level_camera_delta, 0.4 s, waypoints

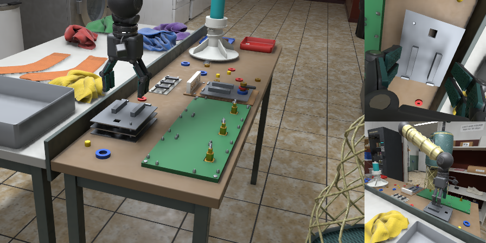R -130 404 1056, 0 100 0, -95 0 30, 88. Camera 515, 2 42 91, 100 -5 0

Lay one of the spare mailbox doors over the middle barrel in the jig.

R500508501500500499499
